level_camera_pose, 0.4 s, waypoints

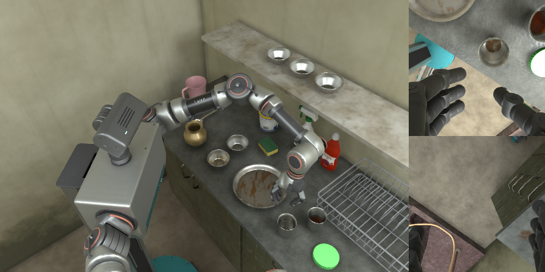R 89 969 265, 0 100 0, 15 0 99, 126, tips 0 -75 145, 23 74 147, 0 74 147, -23 74 147. L 210 1084 719, -15 99 -2, 89 12 -43, 34, tips 0 30 145, 23 -22 146, 0 -22 146, -23 -22 146. Base. Camera 1337, -6 71 70, 100 8 0
R522742316500600500515500599126t500500500i500500500m500500500r500500500 L553771430485599498589512457034t500500500i500500500m500500500r500500500 B500500500

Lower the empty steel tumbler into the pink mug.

L553776429483598495597516484020t500495500i500498500m500498500r500498500
